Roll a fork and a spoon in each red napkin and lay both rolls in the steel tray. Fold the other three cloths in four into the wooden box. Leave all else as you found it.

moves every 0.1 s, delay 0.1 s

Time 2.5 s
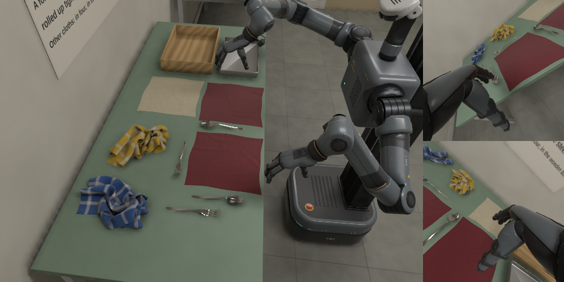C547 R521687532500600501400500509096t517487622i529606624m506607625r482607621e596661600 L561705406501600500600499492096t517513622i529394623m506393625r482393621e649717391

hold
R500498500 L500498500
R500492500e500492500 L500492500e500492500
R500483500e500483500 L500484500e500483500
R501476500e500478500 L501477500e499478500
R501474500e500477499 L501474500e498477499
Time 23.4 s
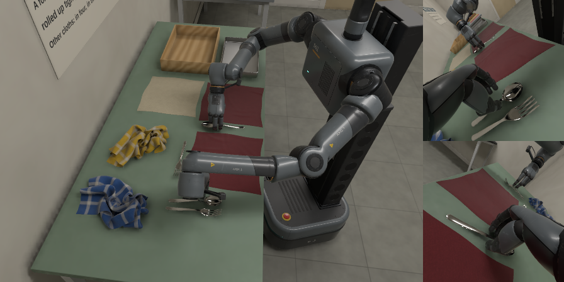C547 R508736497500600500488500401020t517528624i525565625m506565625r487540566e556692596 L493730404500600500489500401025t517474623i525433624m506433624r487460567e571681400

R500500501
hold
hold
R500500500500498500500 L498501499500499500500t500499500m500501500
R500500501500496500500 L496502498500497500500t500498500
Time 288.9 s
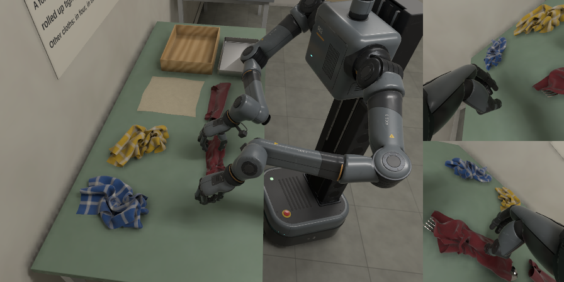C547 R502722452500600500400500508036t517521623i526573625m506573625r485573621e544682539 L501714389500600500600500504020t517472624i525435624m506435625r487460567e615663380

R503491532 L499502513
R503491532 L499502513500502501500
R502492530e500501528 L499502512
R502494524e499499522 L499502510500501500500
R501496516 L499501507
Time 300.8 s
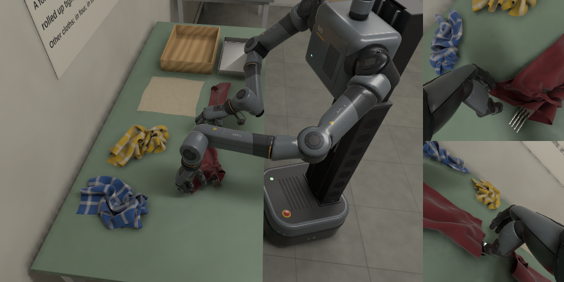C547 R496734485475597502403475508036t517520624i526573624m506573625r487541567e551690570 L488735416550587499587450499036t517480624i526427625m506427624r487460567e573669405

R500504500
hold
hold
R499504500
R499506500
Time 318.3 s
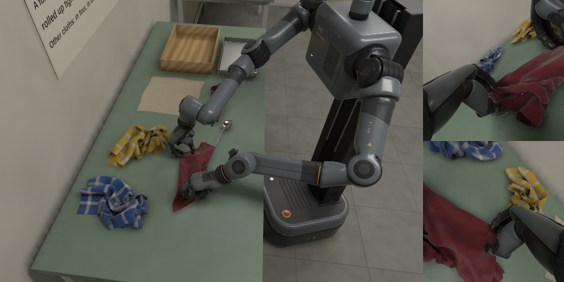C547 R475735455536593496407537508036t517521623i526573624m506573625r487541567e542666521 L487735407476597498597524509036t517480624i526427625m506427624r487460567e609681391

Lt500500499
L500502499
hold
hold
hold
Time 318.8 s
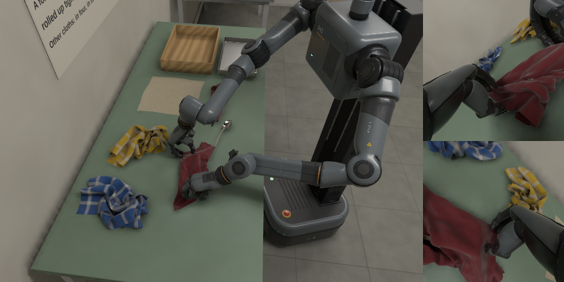C547 R475735455536593496407537508036t517521623i526573625m506573625r487541567e542666521 L487735407476597498597524508036t517479623i526427625m506427624r487460567e609681391

L499501500t499501501
hold
L498502500
hold
hold
Lt500501500
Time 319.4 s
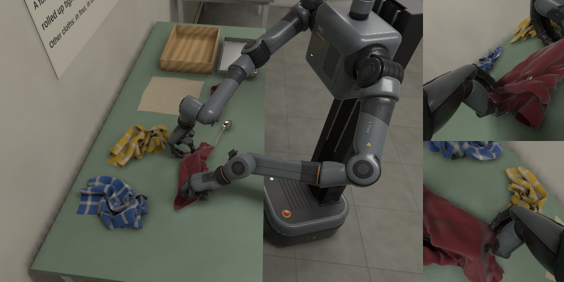C547 R475735455536593496407537508036t517521623i526573625m506573625r487541567e542666521 L487736407476597498597524508036t516480624i526427625m506427624r487460567e609681391

hold
hold
L500503500
L500505500
L499505500t501501500
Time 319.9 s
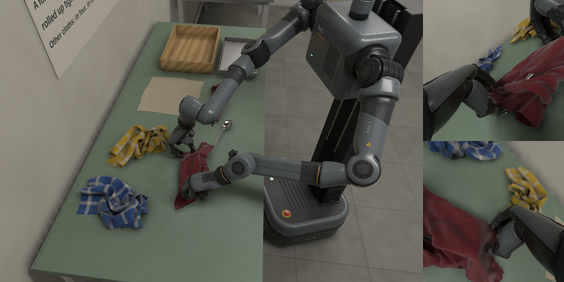C547 R475735455536593496407537508036t517521623i526573625m506573625r487541567e542666521 L487736407476597498597524508036t516479623i526427625m506427624r487460567e609682392

L499505500
hold
hold
hold
L500504497
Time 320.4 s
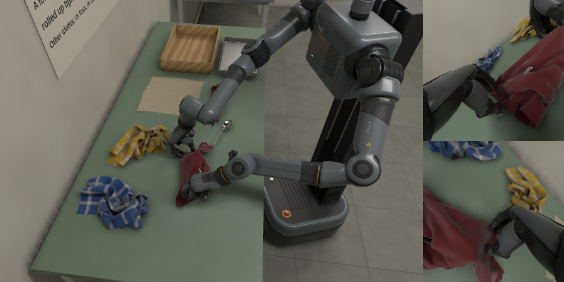C547 R475735455536593496407536508036t517521623i526574625m506573625r487541567e542666521 L487736407476597498597524508036t516479623i526427625m506427624r487460567e608682392

L500504495t502501501
L500504491500500499500
L500504488
Ri500504500 L501504487500499499500t498503501
L501504488t497503500
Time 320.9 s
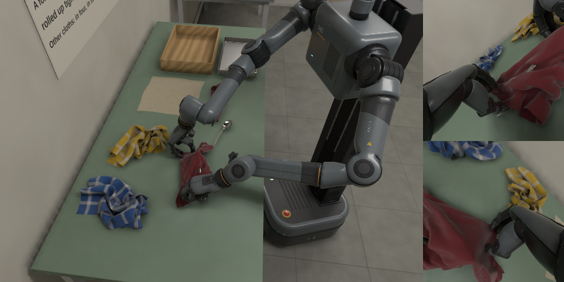C547 R475735455536593496407536508036t517521623i526573625m506573625r487541567e542666521 L487736403477597498597523508034t520478624i526427625m506427624r487460567e609680390

L501504487500500499500t496504500
L502505487
Ri500503501 L502504487500500499500t496505500
L502504487499500498500
L501504487
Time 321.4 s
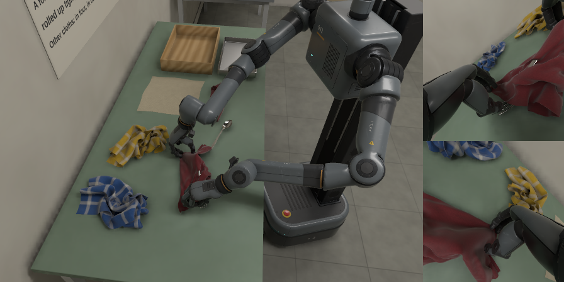C547 R475735455536593496407537508036t517521623i526573625m506573625r487541567e542666521 L488736398479598498597521509035t517478623i526427625m506427624r487460567e609677388

L501504487500500499500t498505501
L501504487500500499500e499492495
L502504487500500499500
L502505487500500499500t498503500
L501505487500500499500
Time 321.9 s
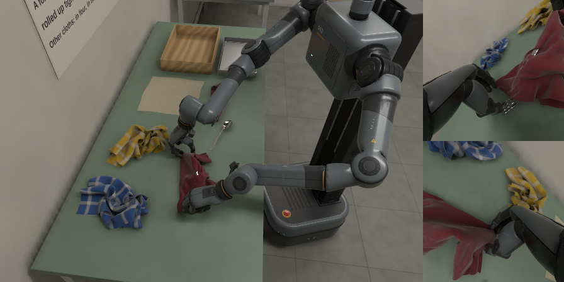C547 R475735455536593496407536508036t517521623i526573625m506573625r487541567e542666521 L489736392481598498598519509037t517480624i526427625m506427624r487460567e609673386

L500503488500500499500t499500500
L501502488
L502502488500500499500
R501503500 L501502488500500499500t500500499
L501502488500500499500
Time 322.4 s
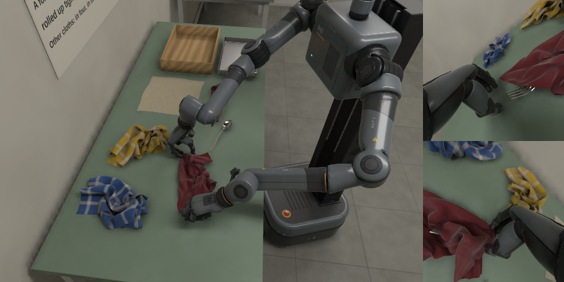C547 R475735455536593496407536508035t517521623i526573625m506573625r487541567e542666521 L490737386482598499598518509037t516480624i526427625m506427624r487460567e608671385

L501502489
L500501491500500499500t500501500
L500501493t500501501
hold
hold
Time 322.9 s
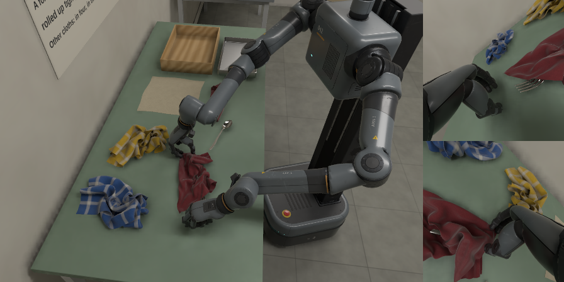C547 R475735455536593496407536508035t517521623i526573625m506573625r487541567e542666521 L490737380484599499598516509036t517480623i526427625m506427624r487460567e608668384

hold
L499497503
L499492506
L498488512499497501500
L497488518499494503500t500499500
L496492523499490505500
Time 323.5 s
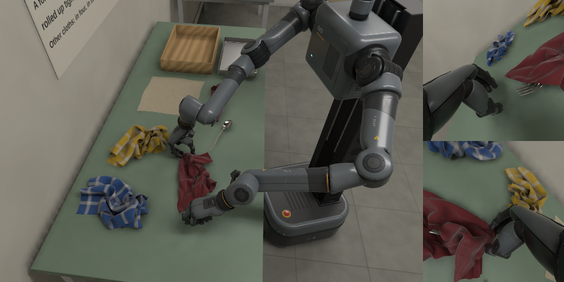C547 R475735455536593496407536508035t517521623i526573625m506573625r487541567e542666521 L490734383484599498598516511037t517480624i526427625m506427624r487460567e609668383

L495495524499487506500
L495499525499486506500
Ri500504500 L496502523499488506500
L497506518499493504500
L499508512
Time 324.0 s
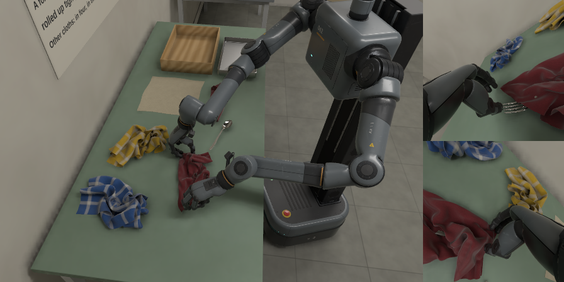C547 R475735455536593496407537508035t517521623i526573624m506573625r487541567e542666521 L487732397474596491591527532036t517479624i526427625m506427624r487460567e610684393

L500506506
hold
hold
Lt501501500
hold
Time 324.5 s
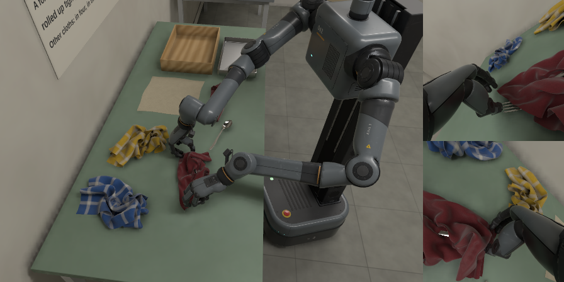C547 R475735455536593496407537508036t517521623i526573624m506573625r487541567e542666521 L487734399474596491590528533036t517479624i526427625m506427624r487460567e610685394

Ri500504501 L499501505
L498501513e496502503
L498502517e495503504
L498504513
L498508508
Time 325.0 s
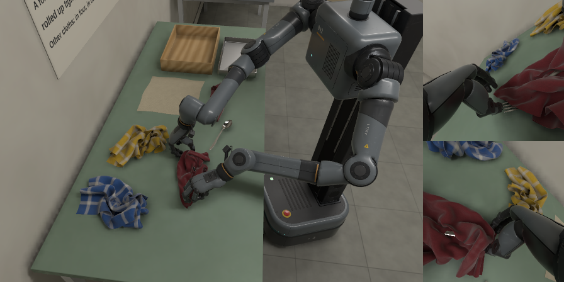C547 R475735455536593496407537508036t517521623i526573625m506573625r487541567e542666521 L487734404474596491590528533036t517479624i526427625m506427624r487460567e609687396

L499510504t500501499
L500508501
L500504500
Lt500500501
Lt500501501
Lt500501501
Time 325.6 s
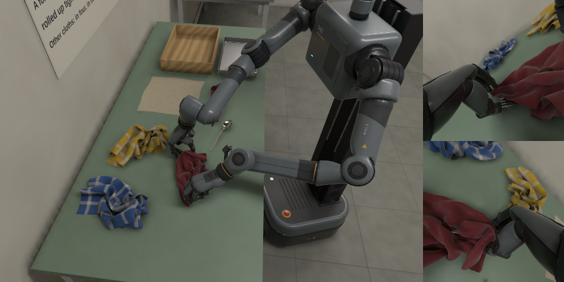C547 R475735455536593496407536508036t517521623i526574625m506573625r487541567e542666521 L487737406474596491590528533035t517479623i526427625m506427624r487460567e609688397

Ri500503501
L499499500
L498493501t500502501
L496491511
L494496524t500499500
L494504522t500499499
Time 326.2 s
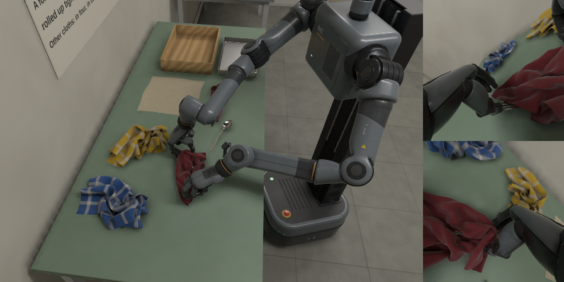C547 R475735455536593496407536508035t517521623i526572625m506573625r487541567e542666521 L486734409474596491590528533037t517481624i526427625m506427624r487460567e608688397

L496510510
Ri500504500 L499511501
hold
hold
Lt500501501
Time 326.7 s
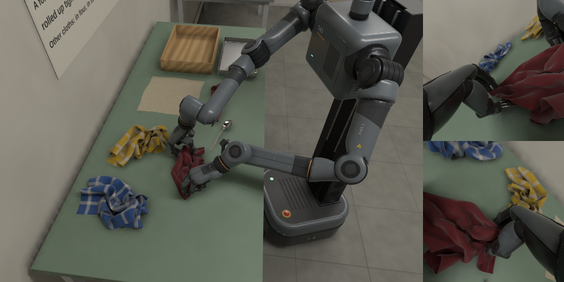C547 R475735455536593496407536508036t517521623i526573625m506573625r487541567e542666521 L485737413474596491590528533035t517478623i526427625m506427624r487460567e606690400

Lt500502501
L500499498
L501494496
L500486497e500493492
L499480500
L496484510
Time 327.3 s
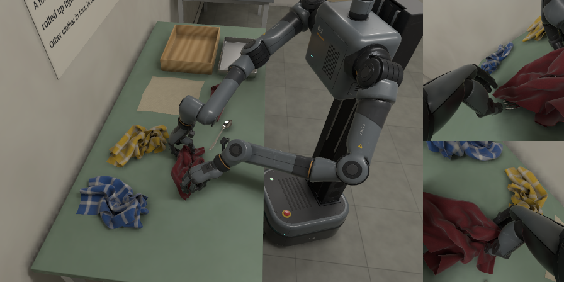C547 R475735455536593496407536508035t517521623i526573625m506573625r487541567e542666521 L485733412474596491590528533037t517480624i526427625m506427624r487460567e606689399

L492493522
L493503521
L496509510
L499512501
L500513499
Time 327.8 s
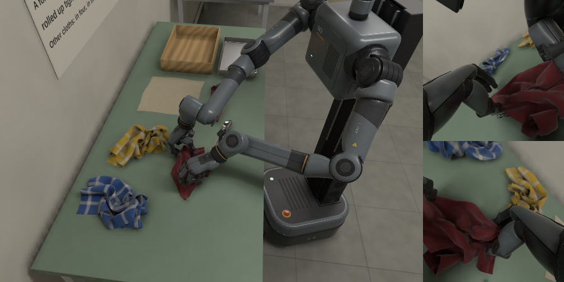C547 R475735455536593496407537508035t517521623i526573625m506573625r487541567e542667521 L482732420474596490590528533037t517480624i526427625m506427624r487460567e602690401

L500513500
L500513500
L500510500t500499500
Lt500501500
hold
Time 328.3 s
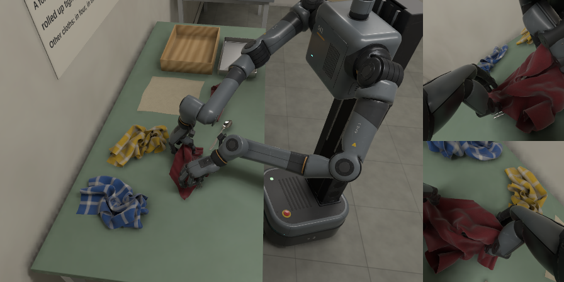C547 R475735455536593496407536508036t517521623i526574625m506573625r487541567e542667521 L483736420474596491590528532034t517477623i526427625m506427624r487460567e603692403

hold
Lt501503501
Lt501504501
R500503501
R500503504i500502500 Lt501505501
R500503508
R500503512 Lt500505501
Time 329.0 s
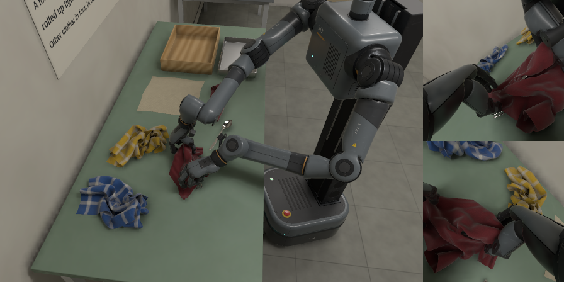C547 R475735456536593496407536508036t517521623i526574625m506573625r487541567e542667522 L483736420474596491590528533034t517478623i526427625m506427624r487460567e603692403

R500503514i500502501 Lt500506501
R500503515
R500503515
R500503514e496504517 Lt500506500
R500503514i500502500 Lt500507500
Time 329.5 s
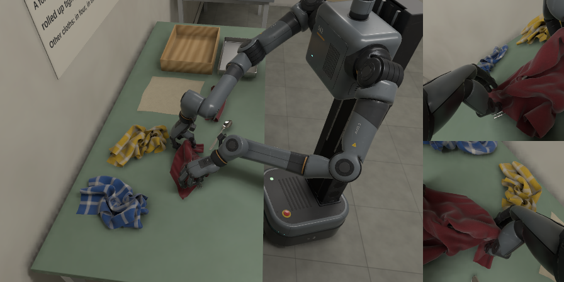C547 R476735464536593496407536508035t517521623i526573625m506573625r487541567e539672534 L482736420474596491590528533035t517478623i526427625m506427624r487460567e602691403

R500503515
R501503515 Lt500507501
R501503515
R500503515
R500503515i500503500
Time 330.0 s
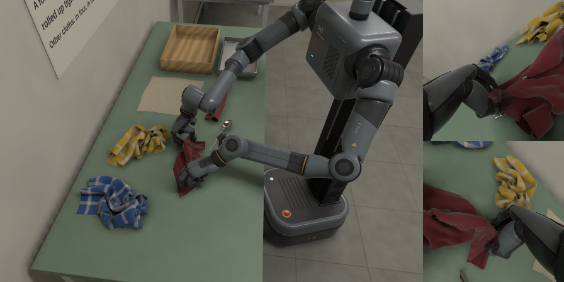C547 R476735471536593496407536508035t517521623i526572625m506573625r487541567e538674541 L482736420474596491590528532036t517479623i526427625m506427624r487460567e602691403

R500503515m500501500
R501503514
R500503513i500503501 Lt500507502
R500503510i500503501 Lt500508502
R500503507
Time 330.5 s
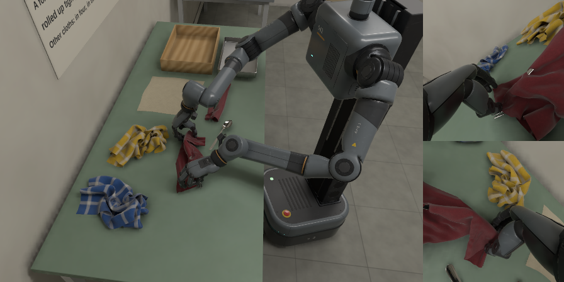C547 R476735478536593496407536508036t517521623i526573625m506573624r487541567e539677550 L482736420474596491590528532035t517478624i526427625m506427624r487460567e602691403

R500503503
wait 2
Lt500509500
Rt500503500i500498500m500497500
R499504501501500501500t500505500i500495500m500495500
R499504501501500503500m500495500
